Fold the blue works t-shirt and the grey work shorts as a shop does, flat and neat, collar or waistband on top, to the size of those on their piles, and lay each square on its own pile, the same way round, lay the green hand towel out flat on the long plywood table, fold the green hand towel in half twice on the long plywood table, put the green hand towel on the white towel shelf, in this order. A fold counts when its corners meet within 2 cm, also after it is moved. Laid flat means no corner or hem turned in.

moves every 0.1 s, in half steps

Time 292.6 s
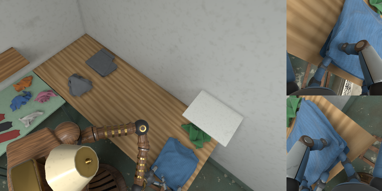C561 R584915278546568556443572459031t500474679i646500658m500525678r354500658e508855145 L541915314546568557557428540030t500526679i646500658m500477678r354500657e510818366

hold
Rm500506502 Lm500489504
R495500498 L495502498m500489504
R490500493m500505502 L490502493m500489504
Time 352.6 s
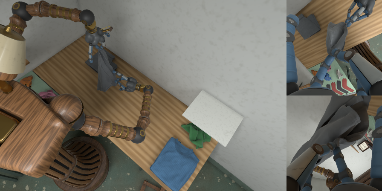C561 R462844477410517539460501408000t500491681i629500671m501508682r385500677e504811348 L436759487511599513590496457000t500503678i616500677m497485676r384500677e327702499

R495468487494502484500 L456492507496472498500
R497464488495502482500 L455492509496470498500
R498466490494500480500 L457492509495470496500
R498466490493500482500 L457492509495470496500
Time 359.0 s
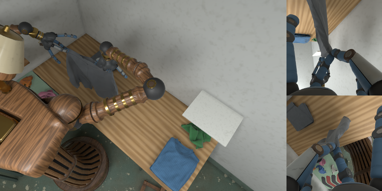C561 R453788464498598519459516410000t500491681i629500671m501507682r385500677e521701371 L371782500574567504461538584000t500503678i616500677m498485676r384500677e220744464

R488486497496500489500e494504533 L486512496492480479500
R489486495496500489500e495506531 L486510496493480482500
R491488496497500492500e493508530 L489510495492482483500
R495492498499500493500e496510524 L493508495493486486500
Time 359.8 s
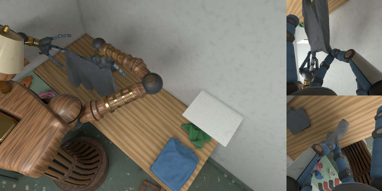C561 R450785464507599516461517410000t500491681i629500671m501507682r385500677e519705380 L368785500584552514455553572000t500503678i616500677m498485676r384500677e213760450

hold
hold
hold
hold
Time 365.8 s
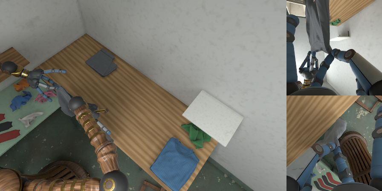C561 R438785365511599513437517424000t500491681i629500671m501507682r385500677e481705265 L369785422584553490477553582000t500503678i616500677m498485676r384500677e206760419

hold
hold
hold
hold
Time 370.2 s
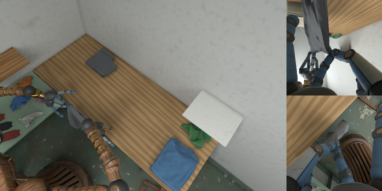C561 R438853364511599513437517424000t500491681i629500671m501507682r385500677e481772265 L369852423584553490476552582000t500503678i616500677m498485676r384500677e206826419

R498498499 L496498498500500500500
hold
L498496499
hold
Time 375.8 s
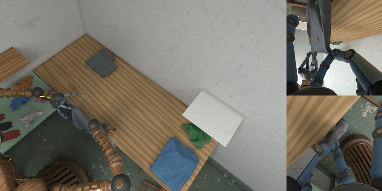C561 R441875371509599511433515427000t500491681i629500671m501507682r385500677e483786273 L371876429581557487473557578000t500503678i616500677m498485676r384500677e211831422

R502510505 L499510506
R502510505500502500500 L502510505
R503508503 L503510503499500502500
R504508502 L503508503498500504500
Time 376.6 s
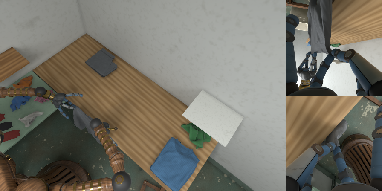C561 R443881374509599510432513428000t500491681i629500671m501507682r385500677e483789276 L373881432580559486471558576000t500503678i616500677m498485676r384500677e214833424

R505508502 L505510504
R505508502500502500500 L505508504499500502500
R504504502 L502504501499500502500
hold
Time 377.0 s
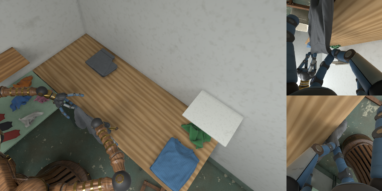C561 R444882375509599510431513429000t500491681i629500671m501507682r385500677e483790277 L374883433579560485470558575000t500503678i616500677m498485676r384500677e216833425

L499498497
hold
hold
hold
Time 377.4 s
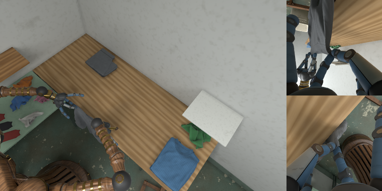C561 R444882375509599510431513429000t500491681i629500671m501507682r385500677e483790277 L374883433579560485470558575000t500503678i616500677m498485676r384500677e216833425

hold
R502504501 L502502501499500502500
R505508502 L505506504
R507510505499502502500 L506508507497500501500
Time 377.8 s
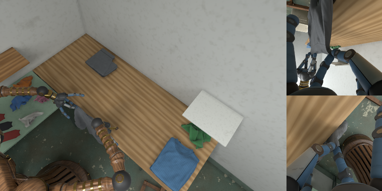C561 R445883376509599510431513429000t500491681i629500671m501507682r385500677e483791278 L374884434578561485469558575000t500503678i616500677m498485676r384500677e217833426

R507508505 L506508507497500503500
R507508505 L507508505
R507508505 L507506505498498504500
R507506505502502501500 L507506505
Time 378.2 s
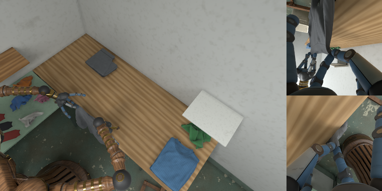C561 R446886378508599509430512429000t500491681i629500671m501507682r385500677e483793279 L376886436577562484468559574000t500503678i616500677m499485676r384500677e219833428

R507506505 L507506505498500504500
R507508505500502500500 L507508505
R507508505 L506506507497500501500
R507508505 L506506507497498503500
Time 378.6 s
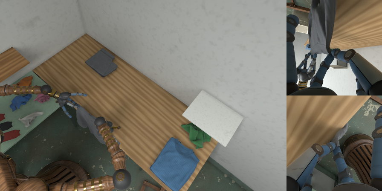C561 R448888380508599509429512430000t500491681i629500671m501507682r385500677e483794280 L377888438576563483467560573000t500503678i616500677m499485676r384500677e222833429

R507508505 L506506507
R508508506500502500500 L508506506499500502500
R508506506 L508506506498500504500
R508506506 L508506508
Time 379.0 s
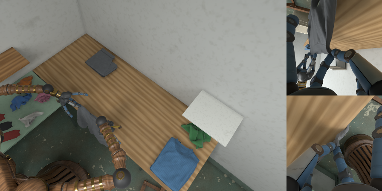C561 R449890382508599509429512431000t500491681i629500671m501507682r385500677e483796282 L379890440574564482465560572000t500503678i616500677m499485676r384500677e225833431

R508506506500502500500 L506506507499498502500
R507506505 L507506505497498503500
R507506505 L508504506
R508506506 L508504508499500502500
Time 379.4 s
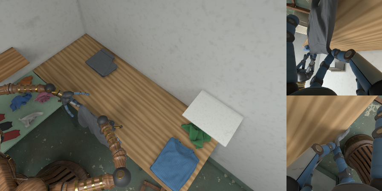C561 R451892383508599508428511431000t500491681i629500671m501507682r385500677e483797283 L381892442574565481463561570000t500503678i616500677m499485676r384500677e227833433

R508506508500502500500 L508506508498500504500
R508506508 L508506508
R508506506 L508504508499500502500
R508506506502502501500 L508504508498498504500
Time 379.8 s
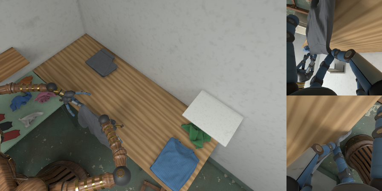C561 R453894386507599508428511432000t500491681i629500671m501507682r385500677e483798285 L383894444572566480462561569000t500503678i616500677m499485676r384500677e231834434

R508506506 L508504506
R508506506500502500500 L508504506499500502500
R510506507 L508504508497500503500
R510504507 L508504508
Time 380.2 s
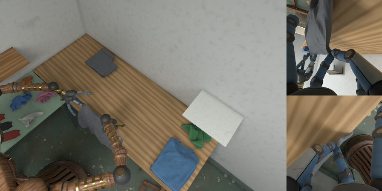C561 R455896388507599508427511433000t500491681i629500671m501507682r385500677e483800286 L384896446571568479461562568000t500503678i616500677m499485676r384500677e234834436

R508504508 L509504508499500502500
R508504508500502500500 L509504508498500504500
R508506506 L508504508
R508506506 L508504508499498502500
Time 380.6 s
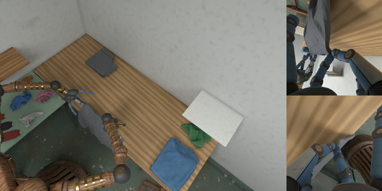C561 R456897390507599508426510433000t500491681i629500671m501507682r385500677e482801288 L386897448569569478460562567000t500503678i616500677m499485676r384500677e237834438

R508504508 L508504506499498502500
R508504508 L508504508499500502500
R508504506 L508504508499500502500
R510504507500502500500 L509502508499498502500
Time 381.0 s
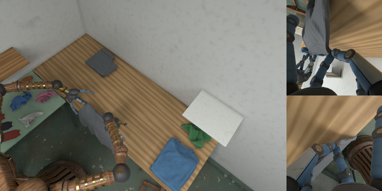C561 R458899392507599508426510433000t500491681i629500671m501507682r385500677e482802289 L388899450568569478458562567000t500503678i616500677m499485676r384500677e240834439

R509504508 L509502508499498502500
R508504508 L508504508498500504500
R508502508 L508504508
R510502507 L508502508499500502500
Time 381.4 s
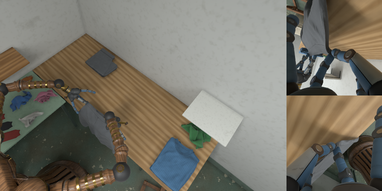C561 R460900394507599507426510434000t500491681i629500671m501507682r385500677e482803291 L390900453567571477457562566000t500503678i616500677m499485676r384500677e243834440

R508504506 L508502508
R508504508 L510502507499500502500
R508502508 L508502508
R505500502 L505500504499498502500
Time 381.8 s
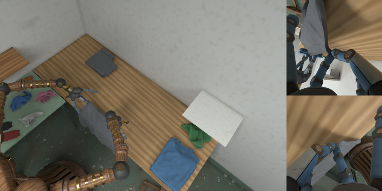C561 R462901397507599507426510434000t500491681i629500671m501507682r385500677e481804293 L392901455566571477456562565000t500503678i616500677m499485676r384500677e246834441

hold
hold
R501498498
hold
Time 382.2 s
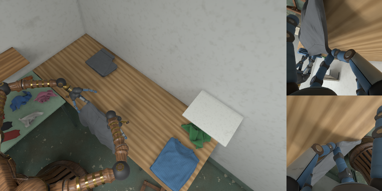C561 R462901397507599508426510434000t500491681i629500671m501507682r385500677e481805293 L392901455566571477456562565000t500503678i616500677m499485676r384500677e247834441

hold
hold
R504500502 L503500503
R507502505 L506502507499500502500
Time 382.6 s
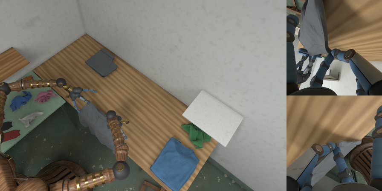C561 R463901397507599508426510434000t500491681i629500671m501507682r385500677e481805293 L393902456566571477456562565000t500503678i616500677m499485676r384500677e247834441

R508504508 L509502508
R509504508 L509502508499500502500
R509504508 L508502508
R508502506500502500500 L508502508499500502500
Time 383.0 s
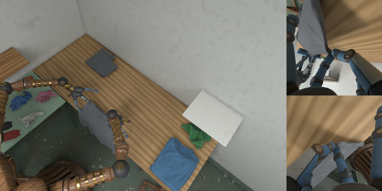C561 R465903400507600507426510434000t500491681i629500671m501507682r385500677e480806295 L395903458565572476455562564000t500503678i616500677m499485676r384500677e251834442

R508502506 L509502508499500502500
R509502508 L509502508499498502500
R509504508502500501500 L508502508498498504500e521510503
R508502508 L508502508e525514502
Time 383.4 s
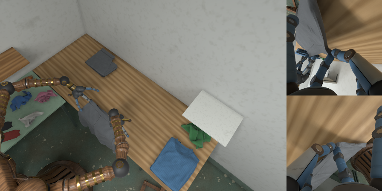C561 R466904402506600507425509434000t500491681i629500671m501507682r385500677e480807297 L397904460564573475453562563000t500503678i616500677m499485676r384500677e254835443

R510502507 L509502508499500502500e523506503
R509502508 L509502508e526504505
R508502508 L508502508499500502500e524504504
R509502508 L508500508e526504505
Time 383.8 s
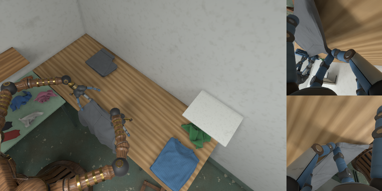C561 R468905404506600508425509434000t500491681i629500671m501507682r385500677e479808298 L399905462562574474453562563000t500503678i616500677m499485676r384500677e258836444

R510502507500502500500 L509500508499498502500e524502504
R508502506 L509502508499498502500e524502504
R508502508 L508502508499500502500e524502504
R508504508 L508502508499500502500
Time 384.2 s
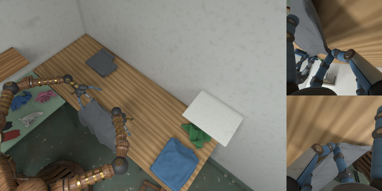C561 R470906406506600507425509435000t500491681i629500671m501507682r385500677e479809300 L400906465562574474452562562000t500503678i616500677m499485676r384500677e261836445

R509502508 L509500508499500502500
R509502508 L509500508498500504500
R509502508 L508502508
R510502507 L507502510499498502500
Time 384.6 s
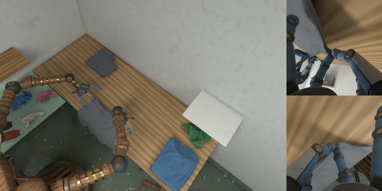C561 R472907409506600507425509435000t500491681i629500671m501507682r385500677e478810302 L402907467560575473451562561000t500503678i616500677m499485676r384500677e265835445

R508500508 L509502508
R508500508 L509500508499500502500
R509502508 L508500508499500502500
R509502508500502500500 L509500508499498502500
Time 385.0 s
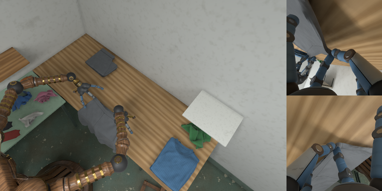C561 R474908411506600507425509435000t500491681i629500671m501507682r385500677e477811304 L404908469559576472450562560000t500503678i616500677m499485676r384500677e269835446

R509502508 L509500508499498502500
R508502506 L509500510499500502500
R508500506 L509502510499500502500
R509500508 L508502508499500502500
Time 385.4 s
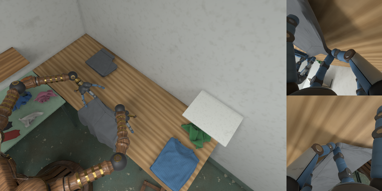C561 R476909413506600507424509436000t500491681i629500671m501507682r385500677e476812307 L407909472558576471448562560000t500503678i616500677m499485676r384500677e273835446

R509502510 L508500508499500502500
R508502508 L509500508499498502500
R508502508 L509500508499498502500
R510502507 L508500508499500502500
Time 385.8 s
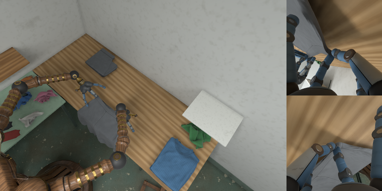C561 R478909416505600507424509435000t500491681i629500671m501507682r385500677e475813309 L408909474557577471447562558000t500503678i616500677m499485676r384500677e277835446

R509500508 L508500508499500502500
R509500508 L509502508498500504500
R509502508 L509502508
R509502508500502500500 L509500508499498502500
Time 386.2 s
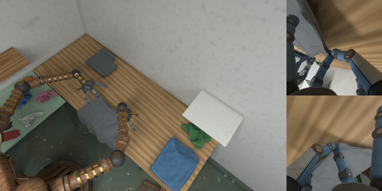C561 R480910418505600507424509435000t500491681i629500671m501507682r385500677e473814311 L410910477556577469446561558000t500503678i616500677m499485676r384500677e282835447

R509500508 L508500508499498502500
R508500508 L508500508499500502500
R507500505 L506500507
R505500504 L507500505
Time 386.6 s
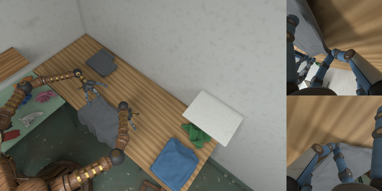C561 R482911420505600506424508436000t500491681i629500671m501507682r385500677e472815314 L412911479555578469446561557000t500503678i616500677m499485676r384500677e286835446

R504500502 L503498503
R502498501 L502498501499498502500
hold
hold
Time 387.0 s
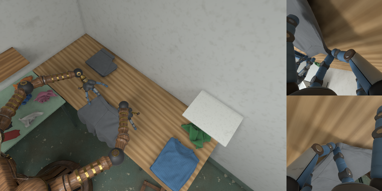C561 R483911421505600507424508436000t500491681i629500671m501507682r385500677e472815315 L413911480554578469445561557000t500503678i616500677m499485676r384500677e287835446

hold
hold
hold
hold
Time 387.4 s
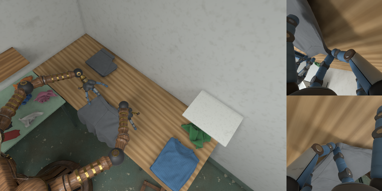C561 R483911421505600507424508436000t500491681i629500671m501507682r385500677e472815314 L413911480554578469445561557000t500503678i616500677m499485676r384500677e287835446

hold
hold
hold
hold
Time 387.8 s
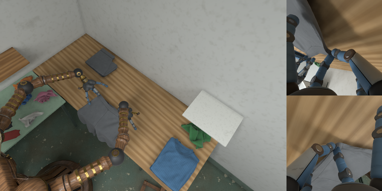C561 R483911421505600507424508436000t500491681i629500671m501507682r385500677e472815314 L413911480554578469445561557000t500503678i616500677m499485676r384500677e287835446

hold
hold
hold
hold
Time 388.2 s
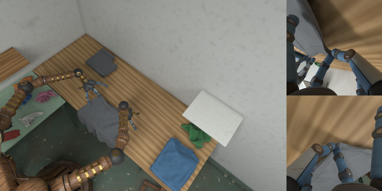C561 R483911421505600507424508436000t500491681i629500671m501507682r385500677e472815314 L413911480554578469445561557000t500503678i616500677m499485676r384500677e287835446

hold
hold
hold
hold
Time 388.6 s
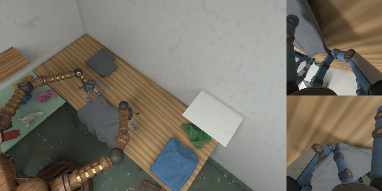C561 R483911421505600507424508436000t500491681i629500671m501507682r385500677e472815314 L413911480554578469445561557000t500503678i616500677m499485676r384500677e287835446

hold
hold
hold
hold
hold
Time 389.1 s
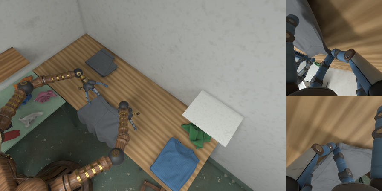C561 R483911421505600507424508436000t500491681i629500671m501507682r385500677e472815314 L413911480554578469445561557000t500503678i616500677m499485676r384500677e287835446

hold
hold
B502500500
B506500500
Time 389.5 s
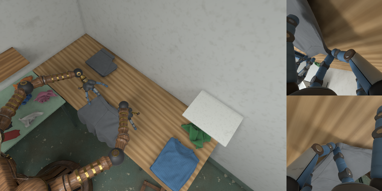C561 R483911421505600507424508436000t500491681i629500671m501507682r385500677e472815315 L413911480554578469445561557000t500503678i616500677m499485676r384500677e287835447

B512500500
B518500500
B524500500
L500498500 B528500500
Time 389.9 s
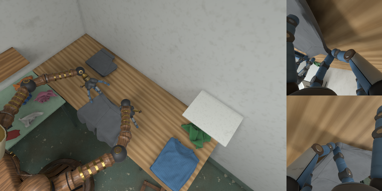C561 R488911427505600507424509436000t500491681i629500671m501507682r385500677e476815321 L418911485554578469445561557000t500503678i616500677m499485676r384500677e293835452

B531500500
B534500501
B537500501
B538500500
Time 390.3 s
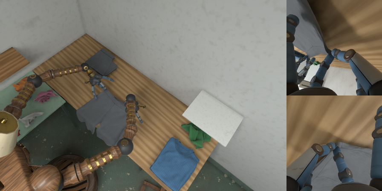C561 R497911439505600507424509436000t500491681i629500671m501507682r385500677e486815332 L427911497554578469445561556000t500503678i616500677m499485676r384500677e302835464

B538500500
B538500500
B537500501
B535500501
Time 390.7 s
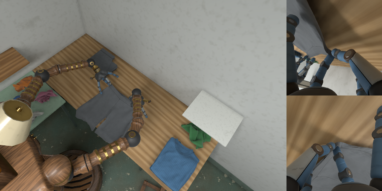C561 R508911452505600507424508436000t500491681i629500671m501507682r385500677e497815345 L438911510554578469444561556000t500503678i616500677m499485676r384500677e312835477

B532500500
B529500500
B524500500
B519500500
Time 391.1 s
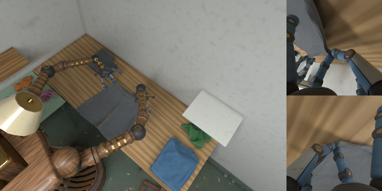C561 R516911462505600507424508436000t500491681i629500671m501507682r385500677e506815355 L446911521554578469444561556000t500503678i616500677m499485676r384500677e320835487

B514500500
B509500500
hold
hold
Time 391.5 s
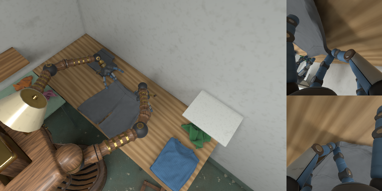C561 R519911466505600507424508436000t500491681i629500671m501507682r385500677e508815358 L449911524554578469444561556000t500503678i616500677m499485676r384500677e323835490

hold
L499496497
hold
hold
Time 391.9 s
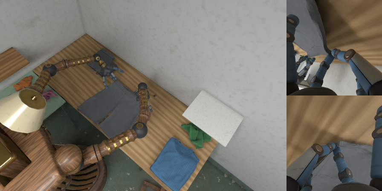C561 R519911465505600507424509436000t500491681i629500671m501507682r385500677e508815359 L449911524554578469444561556000t500503678i616500677m499485676r384500677e323835490

hold
hold
R501500498 L501500498
R503504499499500502500 L502506501499500502500
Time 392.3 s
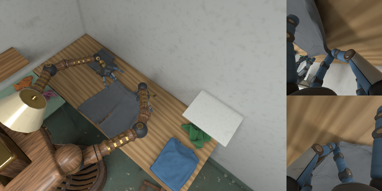C561 R519911465505600507424509436000t500491681i629500671m501507682r385500677e508815359 L449911524554578469444561556000t500503678i616500677m499485676r384500677e323835490

R507512503497500503500 L507514503496500505500
R512520507497500503500 L513520506493500506500
R514528513497500503500 L518530510493500506500
R517530512494500504500 L519534513492502508500
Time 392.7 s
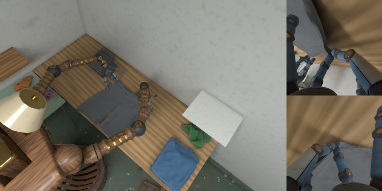C561 R521916468503600504424505436000t500491681i629500671m501507682r385500677e505819364 L451917526551578465442562554000t500503678i616500677m499485676r384500677e333837489

R513526510494500504500 L516530509492502508500
R512520507 L512524507495500507500
R507512503500502500500 L507514503
R502506501 L503506499499500502500
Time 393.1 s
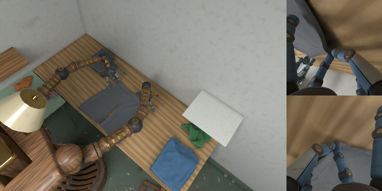C561 R524921470500600501423501436000t500491681i629500671m501507682r385500677e500823370 L454923528548578461440562551000t500503678i616500677m499485676r384500677e347839485

R501500498500500500500
hold
hold
hold
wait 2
